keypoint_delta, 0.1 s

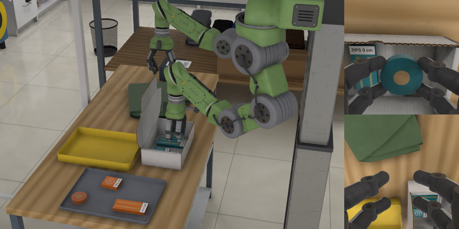R -52 919 1943, -4 99 -14, 97 1 -24, 28, tips 18 -22 146, 18 22 146, -18 22 146, -18 -22 146. L 9 1043 1637, 0 100 0, -24 0 -97, 36, tips 19 26 146, 18 -26 146, -18 -25 146, -18 26 146. Base. Camera 1141, 0 50 86, 100 1 0

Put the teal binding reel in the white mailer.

R500500500496500501504500499t500500500i500500500m500500500r500500500 L498520500504499515497499485t500494498i500507498m500506498r500495499 B500500500
